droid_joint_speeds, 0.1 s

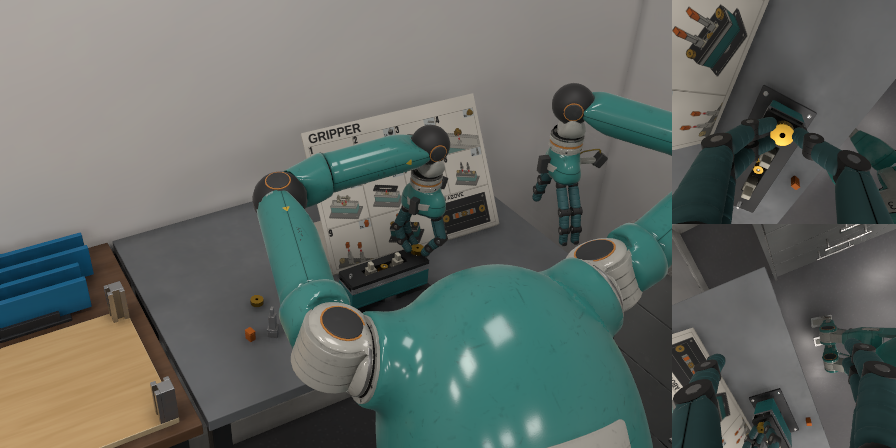R joints 101 109 -38 131 124 -103 -114, 337 -313 187, -1 0 -100, -98 18 1, 126, tips 0 -75 146, 12 74 147, -12 74 147. L joints 128 28 -71 91 -83 97 -58, 444 -86 101, 3 2 -100, -85 -52 -4, 16, tips 0 17 145, 12 -16 146, -12 -16 146. Torso joints 345. Base. Camera -696 543 1060, 76 -30 -57, -37 -93 0

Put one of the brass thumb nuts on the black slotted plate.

[0.00, 0.00, 0.00, 0.00, 0.00, 0.00, 0.00, 0.00, 0.000, 0.000, 0.000, 0.000, 0.000, 0.000, 0.000, 0.000, 0.000, -0.09, 0.04, 0.11, 0.07, -0.09, 0.02, -2.12, 0.99, 0.000, 0.000, 0.000, 0.000, 0.000, 0.000, 0.000, 0.000, 0.000, 0.000, 0.000, 0.000, 0.00]
